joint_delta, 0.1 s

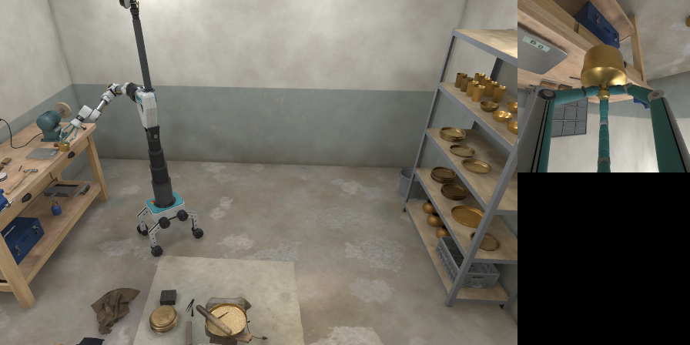R joints 32 77 -58 126 20 -42 3, 608 -324 104, 76 14 -63, 16 91 39, 13, tips 0 -14 199, 12 7 199, -9 6 199. Torso joints 486. Base. Camera 775 2550 1360, -49 -69 -53, -82 58 0

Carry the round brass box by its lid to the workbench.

R499502500500500502501487t501512496i484486492m505498498 B509497497
